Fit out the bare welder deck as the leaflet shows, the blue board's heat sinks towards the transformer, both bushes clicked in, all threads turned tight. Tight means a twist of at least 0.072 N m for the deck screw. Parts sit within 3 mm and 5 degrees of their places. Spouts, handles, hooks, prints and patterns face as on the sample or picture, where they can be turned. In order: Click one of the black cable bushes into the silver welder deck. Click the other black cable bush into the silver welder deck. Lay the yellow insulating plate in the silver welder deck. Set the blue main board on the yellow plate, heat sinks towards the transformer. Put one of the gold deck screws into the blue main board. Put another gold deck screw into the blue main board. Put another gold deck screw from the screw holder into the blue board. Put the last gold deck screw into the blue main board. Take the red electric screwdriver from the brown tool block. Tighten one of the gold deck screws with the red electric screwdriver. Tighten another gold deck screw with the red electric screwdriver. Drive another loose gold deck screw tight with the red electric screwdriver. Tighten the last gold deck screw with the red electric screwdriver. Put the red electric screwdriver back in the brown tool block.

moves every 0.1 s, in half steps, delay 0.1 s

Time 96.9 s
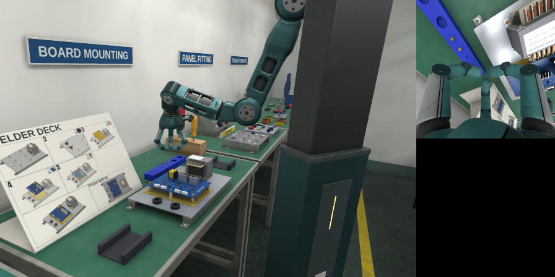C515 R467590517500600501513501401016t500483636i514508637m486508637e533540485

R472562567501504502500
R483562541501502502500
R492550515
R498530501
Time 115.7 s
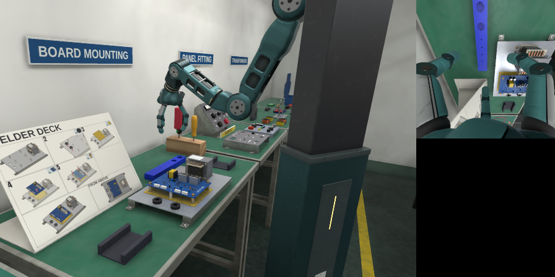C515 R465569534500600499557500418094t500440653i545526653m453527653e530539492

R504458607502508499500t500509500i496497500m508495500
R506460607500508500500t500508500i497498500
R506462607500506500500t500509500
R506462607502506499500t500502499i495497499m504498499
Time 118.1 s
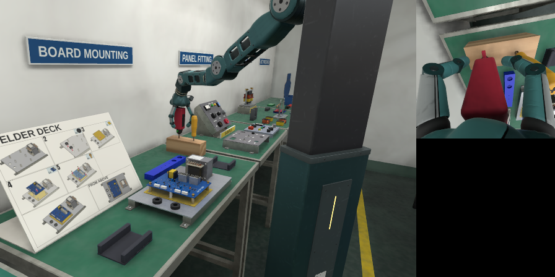C515 R468583600500600500544500410069t500457652i537521652m463521652e516509534

hold
hold
Rt500502500i498499500m502499500
Rt500505500i496498500m504498500
hold
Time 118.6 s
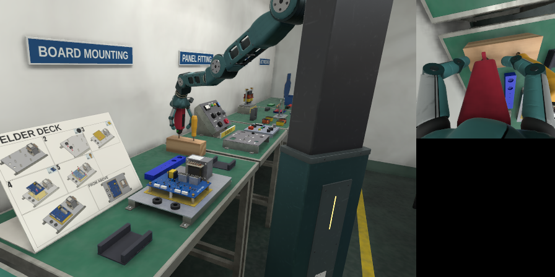C515 R468584600500600500544500410067t500458652i536521652m464521652e516508534

Rt500505500i496498500m504498500
Rt500504500i496498500m504498500
Rt500504500i496498500m504498500
Rt500504500i496498500m504498500
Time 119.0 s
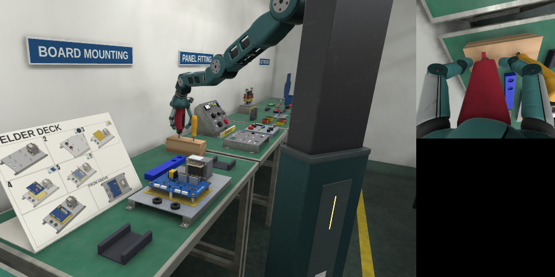C515 R468584600500600500544500410055t500465652i531518652m468518652e516508534

Rt500504500i496498500m504498500
Rt500499500i496498500m503498500
Ri496498500m503498500
Ri501500500m503498500
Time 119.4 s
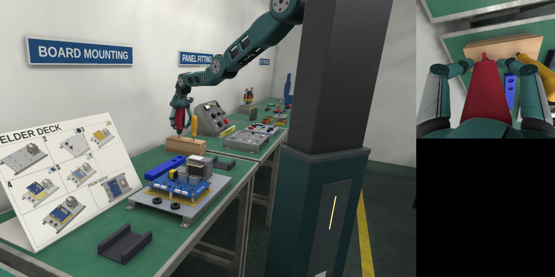C515 R468584600500600500544500410048t500466652i527516652m473516652e516508534

Rm503498500
Rm504498500
Rm504498500
Rt500501500i499499500m501500500
Rt500514496i483490493m515491493
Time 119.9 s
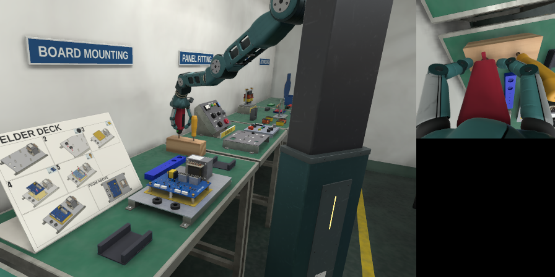C515 R468584600500600500544500410047t500465652i528516652m476514652e516508534

Rt500526490i469482483m530483482
Rt500534483i462478473m538478471
R500494500i463479474m536479473
R501474502t500532484m535480474
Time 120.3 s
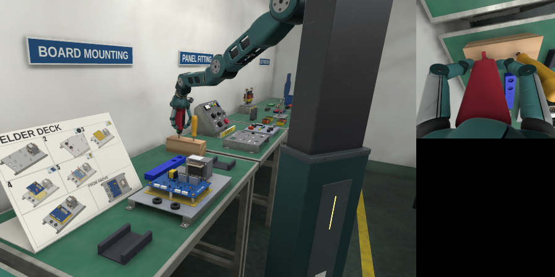C515 R468585600500600500544500410040t500468652i525514651m479512651e516508534

R501448502
R501422502
R501408496
R499424482500498500500
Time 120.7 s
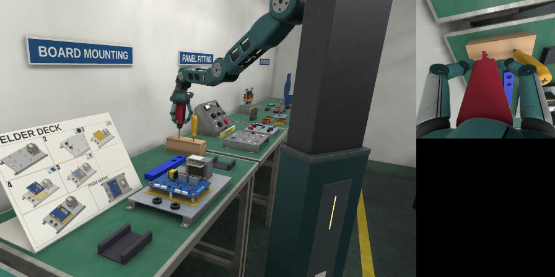C515 R468576600500600500544500410039t500468651i525514651m479512651e517511532

R496454459
R494478429499496498500
R490486403499494498500
R489492386500494500500
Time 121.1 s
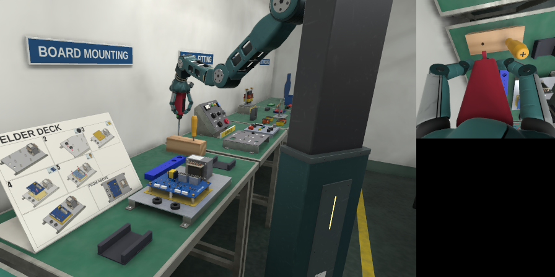C515 R468565592500600500546500411039t500468651i525514651m480512651e519518526

R490494382500494500500
R490496382500494500500
R491498384499494498500
R489500384498494499500
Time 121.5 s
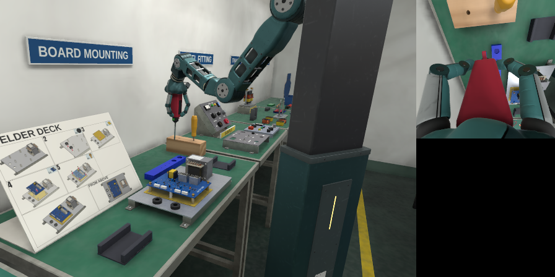C515 R466563567500600501550501413039t500468651i525514651m480512651e522529511

R489500384498494499500
R489500384500494500500
R491500384500494500500
R491500384498494501500
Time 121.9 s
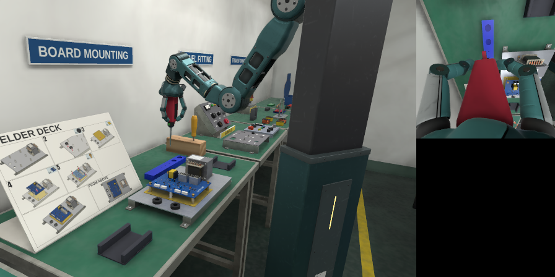C515 R463564543500600501554501416039t500468651i525514651m480512651e525535498

R489500384498494499500
R489502386499494498500
R491502386499494498500
R491502386498494501500
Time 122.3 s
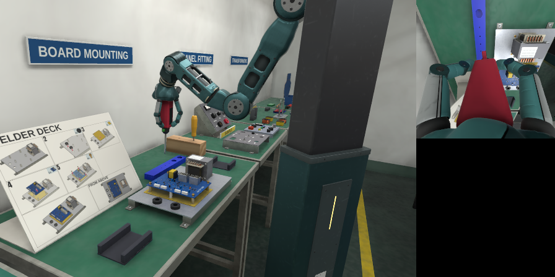C515 R461564518500600501557501418039t500468651i525514651m480512651e527538488

R489502384498494501500i463478474m534481476
R491502384500494500500
R491502386499494498500
R490502388498494499500
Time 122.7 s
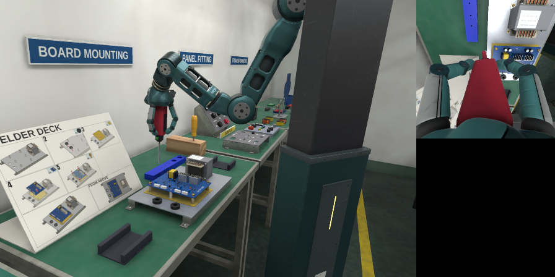C515 R459565493500600501561501421039t500468651i525514651m480512651e528539479

R490504395498494501500
R493506414
R497506440500496500500
R498504471
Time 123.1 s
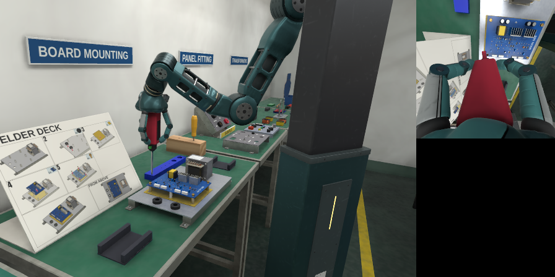C515 R457567471500600501564500423039t500468651i525514651m480512651e526538471

R500500492
hold
hold
hold
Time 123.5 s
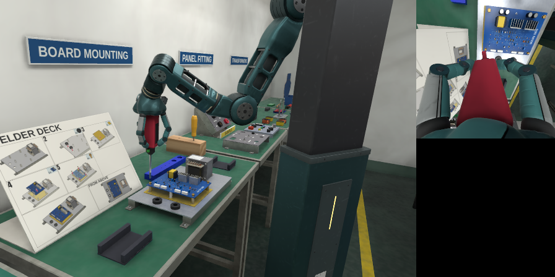C515 R457567467501600501565500424039t500468651i525514651m480512651e526537470

R500504500
R499512498502500499500i463477474m534481476
R502516499
R502514499502500499500
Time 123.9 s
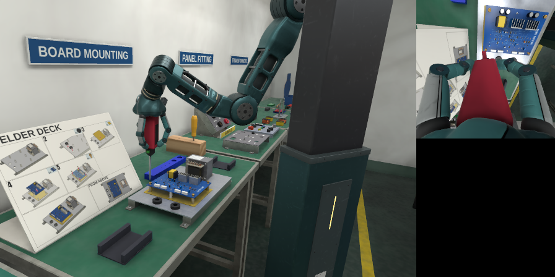C515 R457569467501600501565501424039t500468651i525514651m480512651e526537470

R500514500
R500514500i463477474m534481476
R502514501i463477474m534481476
R501518502i463477473m534481476
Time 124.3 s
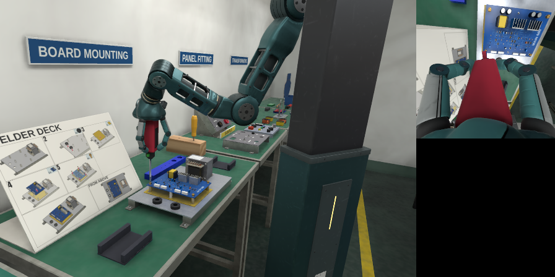C515 R457571467501600502565501424039t500469651i525514651m480512651e527538470

Ri463477473m534481476
R501518502i463478475m534480474
hold
hold
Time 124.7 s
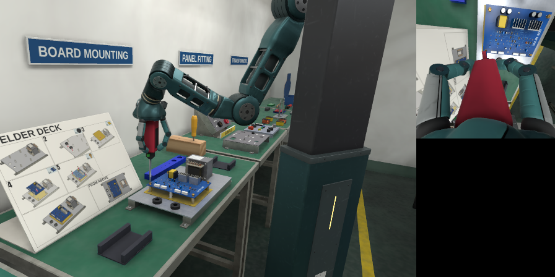C515 R457571467500600502565501424039t500469651i525514651m480512650e527538470

R501518502
hold
hold
R501518502
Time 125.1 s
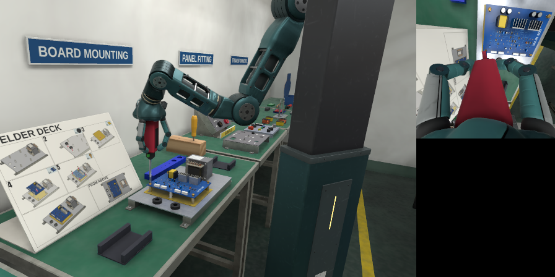C515 R457572467500600502565501424039t500469651i525514651m480512650e527538470

hold
hold
hold
hold
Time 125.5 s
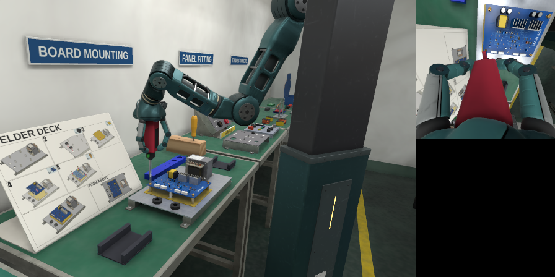C515 R457572467501600502565501424039t500469651i525514651m480512650e527538470

hold
hold
hold
R501516502
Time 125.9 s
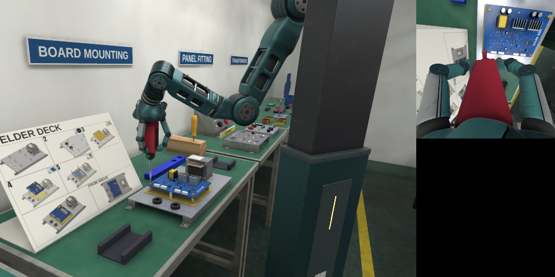C515 R457572467501600502565501424039t500469651i525514651m480512650e527538470

hold
hold
hold
R501516502
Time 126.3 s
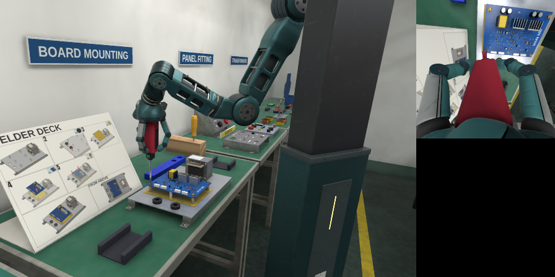C515 R457572467501600502565501424039t500469651i525514651m480512650e527538470

hold
hold
hold
hold
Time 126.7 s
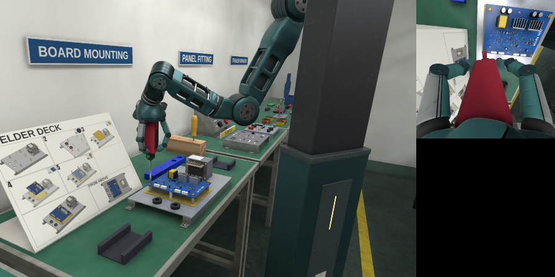C515 R457572467501600502565501424039t500469651i525514651m480512650e527538470

hold
hold
R501514502
hold
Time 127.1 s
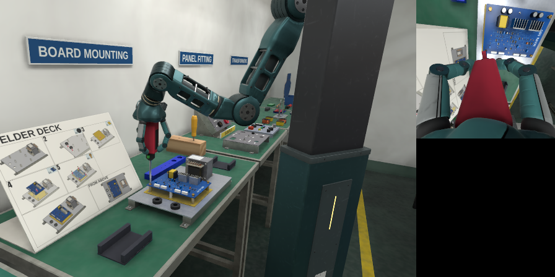C515 R457572467500600502566501425039t500469651i525514651m480512650e527538470

R501514502
hold
hold
R501506502
R501498502501500498500
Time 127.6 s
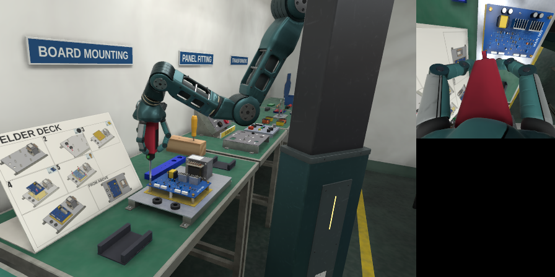C515 R457573467500600502566501425039t500469651i525514651m480512650e527538470

R501492502
R501488502500498500500
R501484502500496500500
R502478501501496502500
